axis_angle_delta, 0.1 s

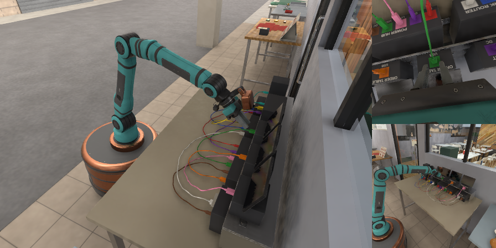R 873 -340 193, 72 -16 -68, 22 98 0, 27. Camera 773 -1183 783, -17 79 -60, 98 22 1

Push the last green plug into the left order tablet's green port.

position: -4.6 1.1 3.4; rotation: -0.10 0.41 0.90 0.1
